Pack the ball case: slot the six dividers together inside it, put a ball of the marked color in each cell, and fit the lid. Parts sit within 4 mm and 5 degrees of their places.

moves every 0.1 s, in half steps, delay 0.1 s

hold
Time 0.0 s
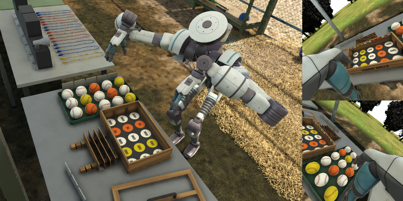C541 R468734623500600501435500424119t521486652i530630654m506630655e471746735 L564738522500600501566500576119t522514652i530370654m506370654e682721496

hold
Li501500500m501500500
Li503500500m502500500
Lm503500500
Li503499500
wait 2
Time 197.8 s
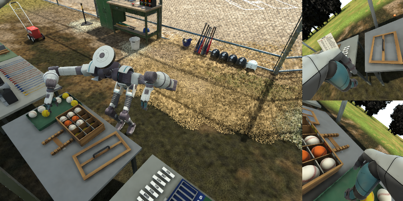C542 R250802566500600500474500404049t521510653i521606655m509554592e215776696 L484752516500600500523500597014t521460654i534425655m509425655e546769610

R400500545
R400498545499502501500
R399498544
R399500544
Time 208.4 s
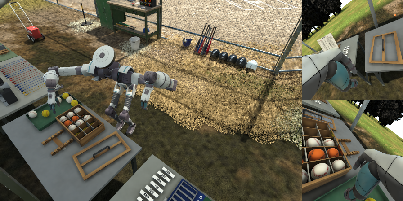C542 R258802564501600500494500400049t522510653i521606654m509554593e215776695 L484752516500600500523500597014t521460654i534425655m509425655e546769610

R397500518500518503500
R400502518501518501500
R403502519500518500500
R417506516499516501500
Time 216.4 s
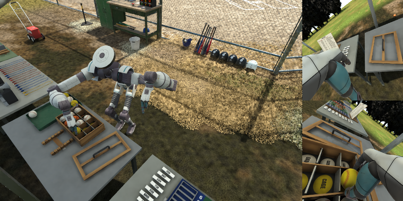C542 R326815506500600500541500409043t521515653i521601655m509556579e241789614 L484752516500600500523500597085t522514652i521371653m508446593e546769610

R500496497t500509499i501491499 L429518532500516500500t500490501i500504501
R500496497t500503500i500497500 L411522542500520500500t500488501i500507502
Rt500499500i500501500 L408522544500522500500t500489500i500509501
R500498500 L405522544500522500500t500490500i500511501
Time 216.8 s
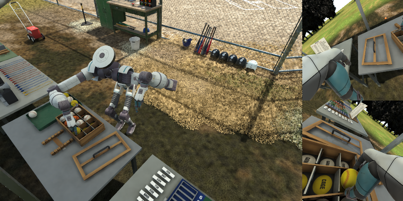C542 R326815506500600500541500409044t521514653i521601655m509556579e241789614 L466757524501600500536500593069t522501653i521378655m508446593e546768609

R500492500t500499500i500501500 L403522545501522501500i500511500
R500466500t500497500i500504500m500499505 L403524545501522501500t500494500i500510500
R500436500t500496500i500505500m500500507 L405524544500524503500t500494500i500501500
R500410500m500500507 L405524544500524503500t500485500i500508501m500500497
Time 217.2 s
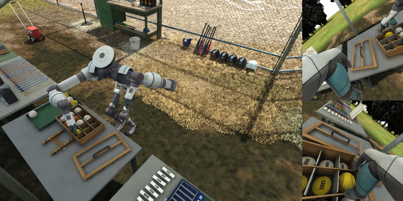C542 R325807506500600500541500409048t521512653i521605655m509555583e242785613 L446762533501600499551500586054t522492653i522390655m508446593e544767605

R500396500m500500507 L403522545501522501500t500498500i500502500m500500499
R500390500m500499506 L403524545501522501500
R500390500m500499505 L402524544501524501500t500504500i500498499
R500390500 L402524544501524501500t500502500i500501500m500500501e472480452
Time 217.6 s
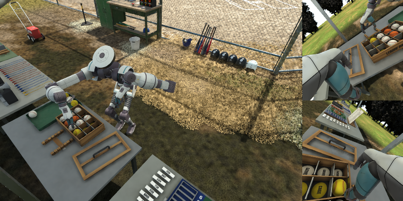C542 R325784506500600500541500409050t521510653i521606655m509554591e244774609 L425767543501600500565500576050t522489653i522392655m508446592e539764595

R500390500m500500502 L405522544501522501500e470474449
R494390505 L405522544500522503500e463476445
R487396515500502500500 L403524545500522503500e457480439
R466416534500508500500 L403524545501522501500e450476434
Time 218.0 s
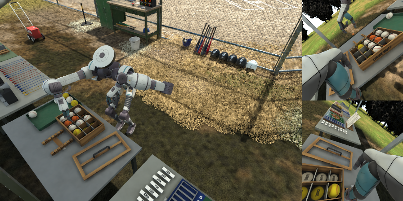C542 R324761507500600500541500409050t521510653i521606655m509554593e246760607 L405772553501600500576500565049t522489653i522394655m508446593e531758582

R444440554500514500500 L402522544501522501500
R428468569500516500500 L400522545500524503500
R422488577500518500500 L402524547500522503500
R422498577500518500500 L403524545501522501500e424478429
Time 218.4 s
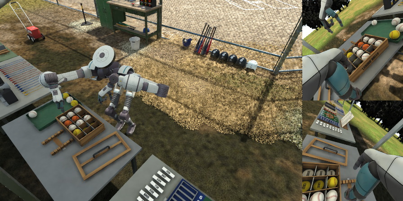C542 R310752521500600500530500405050t521510653i521606655m509554593e237757619 L384777563500600500586500551049t522489653i522394655m508446593e517754566

R423500576501518499500 L405522544501522501500e414478430
R423500576501518499500 L405522544500522500500e409480431
R422500577503518500500e455504590 L405524544499522501500e404482437
R422502577503516500500e459500595 L405524544501522501500e399488441
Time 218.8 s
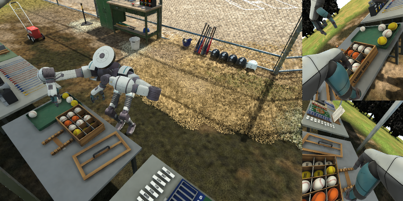C542 R293753538500600500516500401050t521510653i521606655m509554593e226760638 L363783573501600500593499536049t522489653i522394655m508446593e496749551

R423496579500516500500 L406520546501522501500e393492443
R423502579501518501500 L406524546501522501500e387498449
R422500577501518501500 L405524544500522503500e389498456
R423500576501518499500 L405524544500522503500e388500461
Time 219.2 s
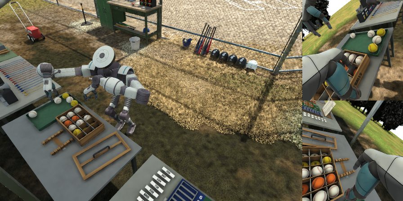C542 R276752555500600499503499400050t521510653i521606655m509554593e218761659 L342787582501600500598499520049t522490653i522394655m508446593e472747539

R422500577501518499500 L405524544499522501500e384504465
R422498577500518500500 L405524544499522501500e382504472
R423500579501518501500 L406524546501522501500e388506481
R422502577503518500500 L408524544501522501500
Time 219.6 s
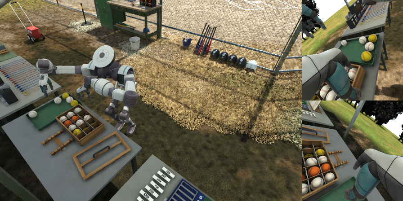C542 R259752572500600499489499401050t521510653i521606655m509554593e215762681 L321793592501600500600499503049t522490653i522394655m508446593e446748533

R423498576501516499500 L406522543500522503500
R423500576500516500500 L405524544500522503500e390514498
R423500579501518501500 L406524543500522500500
R423500579501518501500 L412522543500522500500
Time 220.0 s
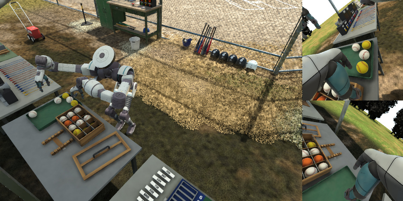C542 R242752588500600500476500403050t521510653i521606655m509554593e215764702 L301798602501600500599499486049t522490653i522394655m508446593e421750533

R422500577500518500500 L421522538500520503500
R423500576500518500500 L438524527500516503500
R425500578500518500500 L457528518501512501500e457518507
R425498578501518501500 L474536513
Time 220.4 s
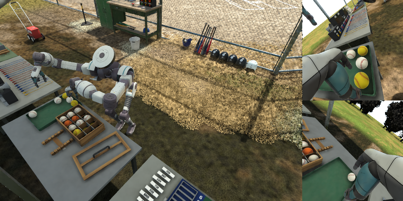C542 R225753605500600499464500407050t521510653i521606655m509554593e219765722 L287803609501600500596499474049t522490653i522394655m508446593e405755535

R425498578501518501500 L484540506
R429500571500516500500e522506559 L493530504
R440500558500514500500
R466500534 L500500500499500501500
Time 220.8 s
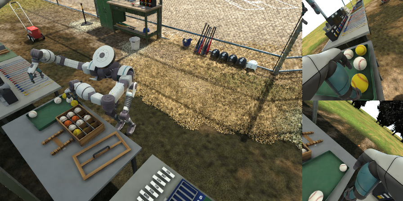C542 R209752620501600499453500412050t521510653i521606655m509554593e224766736 L284809610500600501596500473049t522490653i522394655m508446593e403759535

R491500511
hold
hold
hold
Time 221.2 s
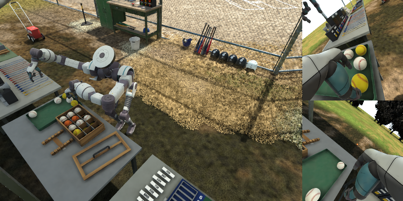C542 R208752621500600500452500412050t521510653i521606655m509554593e225766737 L285809610500600500596500473049t522490653i522394655m508446593e403759535

hold
R500500500 L500520497
L497540494
L496548493e499524499
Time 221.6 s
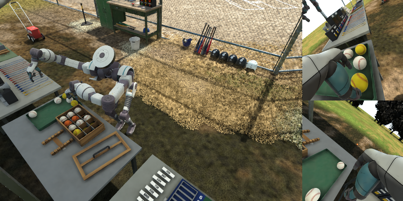C542 R208752621500600500452500412050t521510653i521606655m509554593e225766737 L284813609500600500596500473049t522490653i522394655m508446593e403762535

L496546496
L499540499
L500536500
L500520500
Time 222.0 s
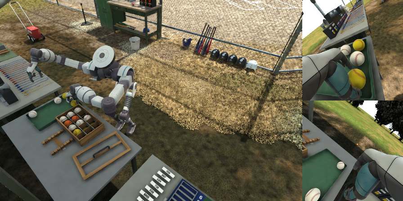C542 R208752621500600500452500412050t521510653i521606655m509554593e225766737 L284822608500600500596500473049t522490653i522394655m508446593e402767534

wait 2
Lt500498500
L500500500t500495500i500503500
hold
Lt500495500i500503500
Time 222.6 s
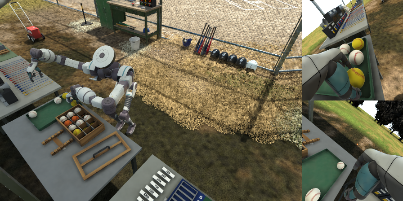C542 R208752621500600500452500412050t521510653i521606655m509554593e225766737 L284823609500600500596500473046t522487653i522395655m508446593e402767534

Lt499500500i500504500
Lt499497500i500503500m500500499
Lt500492500i500507500m501500496
Lt501487499i501510499
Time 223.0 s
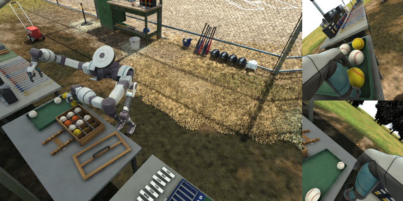C542 R208752621500600500452500412050t521510653i521606655m509554593e225766737 L284823609500600500596500473044t521486653i521397655m508446592e402767534

Lm500500496
Lt501487499i501512499m500500496
Lm500500496
Lm500500496
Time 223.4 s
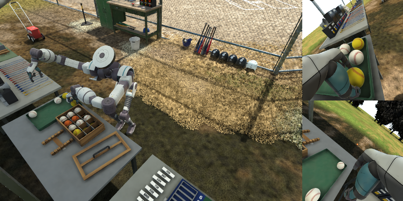C542 R208752621500600500452500412050t521510653i521606655m509554593e225766737 L284823609500600500596500473042t522484653i521397655m509446587e402767534

Lm500500496
L500496500
L500472500m500500496
L500442500e500460503
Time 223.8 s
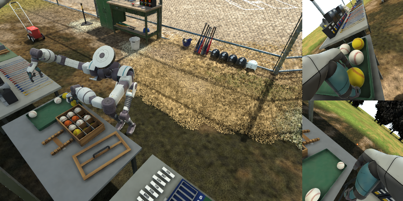C542 R208752621500600500452500412050t521510653i521606655m509554593e225766737 L284822609500600500596500473042t522484653i521397654m509446582e402766534

L504414496e504444504
L510404488m500499498e515444502
L524414464
L539436437
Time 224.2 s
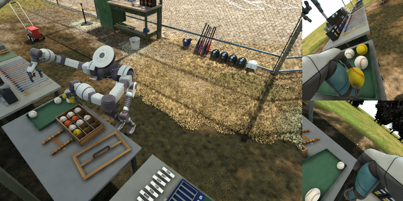C542 R208752621500600500452500412050t521510653i521606655m509554593e225766737 L285804607500600500596500473042t522484653i521397654m509445579e407755534

L552466417501500499500
L556488410e585512487
L558500409e588516490
L558500409e588520492
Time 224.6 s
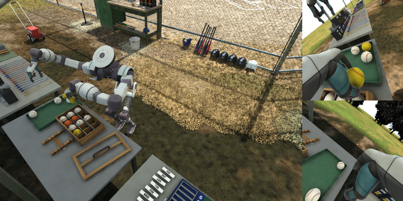C542 R208752621500600500452500412050t521510653i521606655m509554593e225766737 L296798589500600500596500473042t522484653i521397654m509445579e426757531

L558500409e584520496
L558500409e579516500
L558500409e576516503
L559500410e571516506
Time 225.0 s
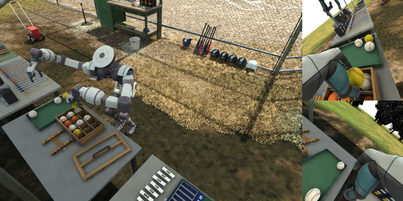C542 R208752621500600500452500412050t521510653i521606655m509554593e225766737 L309798569499600500596501473042t522484653i521397654m509445579e444762531

L558500409e566516507
L558500409e562518508
L558500409e558518509
L559498410e551512511
